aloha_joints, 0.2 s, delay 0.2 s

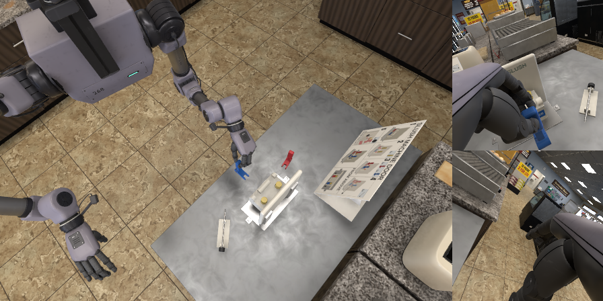R joints -56 132 125 -21 -52 148, 499 -301 1164, 34 -1 -94, 94 0 34, 96, tips 15 -12 123, 26 105 124, 5 106 125, -16 106 122, -40 102 103. L joints -12 2 131 11 -71 17, 432 233 1076, 20 -31 -93, -98 -16 -15, 11, tips 15 -33 124, 22 -60 125, 5 -58 126, -12 -43 56, -28 -41 51. Torso joints 640. Base. Camera 763 52 2010, -39 16 -91, 52 85 -7
[-0.202, 0.040, 2.286, 0.185, -1.232, 0.298, 0.12, 0.015, -0.033, 0.124, 0.022, -0.060, 0.125, 0.005, -0.058, 0.126, -0.012, -0.043, 0.056, -0.028, -0.041, 0.051, -0.978, 2.304, 2.174, -0.368, -0.916, 2.575, 1.00, 0.015, -0.012, 0.123, 0.026, 0.105, 0.124, 0.005, 0.106, 0.125, -0.016, 0.106, 0.122, -0.040, 0.102, 0.103, 0.640, 0.000, 0.000, 0.000]

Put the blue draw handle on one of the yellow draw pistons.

[-0.088, 0.100, 2.090, 0.314, -1.160, 0.217, 0.00, 0.016, -0.047, 0.119, 0.022, -0.054, 0.123, 0.005, -0.050, 0.122, -0.012, -0.042, 0.056, -0.027, -0.040, 0.052, -0.978, 2.303, 2.174, -0.369, -0.915, 2.576, 1.00, 0.015, -0.012, 0.123, 0.026, 0.105, 0.124, 0.005, 0.106, 0.125, -0.016, 0.106, 0.122, -0.040, 0.102, 0.103, 0.640, 0.000, 0.000, 0.000]
